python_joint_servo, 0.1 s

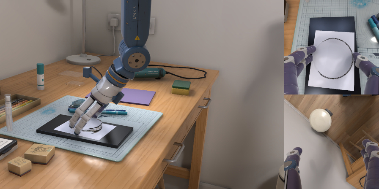R joints 121 24 66 -14 -53 -103, 626 -421 191, 1 1 -100, -1 100 1, 126, tips 0 -75 146, 12 74 147, -12 74 147. L joints 114 43 101 35 33 52, 501 522 35, 34 42 -85, 71 -70 -7, 82, tips 0 54 145, 12 -41 146, -12 -48 146. Torso joints 762. Camera -349 775 403, 85 -42 -31, -42 -90 6
right.servo_j([2.117, 0.426, 1.154, -0.252, -0.918, -1.804])
right.gripper.move(0.126)
right.move_thumb(0.000, -0.075, 0.146)
right.move_index(0.012, 0.074, 0.147)
right.move_middle(-0.012, 0.074, 0.147)
left.servo_j([1.984, 0.758, 1.764, 0.610, 0.574, 0.915])
left.gripper.move(0.082)
left.move_thumb(0.000, 0.054, 0.145)
left.move_index(0.012, -0.041, 0.146)
left.move_middle(-0.012, -0.048, 0.146)
torso.move(0.762)

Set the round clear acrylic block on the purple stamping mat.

right.servo_j([2.118, 0.428, 1.156, -0.253, -0.916, -1.804])
left.servo_j([2.036, 0.778, 1.792, 0.649, 0.587, 0.850])
left.gripper.move(0.064)
left.move_thumb(0.000, 0.039, 0.145)
left.move_index(0.012, -0.033, 0.146)
left.move_middle(-0.012, -0.038, 0.146)
